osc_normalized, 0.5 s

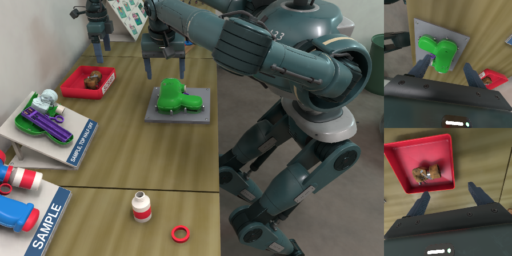R 568 -332 104, 0 0 -100, -29 -96 0, 93. L 400 -29 151, -5 -21 -98, 97 -23 0, 81. Base. Camera 537 789 579, -20 -77 -60, -97 25 0

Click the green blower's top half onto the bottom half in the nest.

[0.000, 0.000, 0.000, 0.000, 0.000, 0.000, -0.70, 0.005, 0.006, 0.006, 0.000, 0.000, 0.000, -0.47, 0.000, 0.000, 0.000]
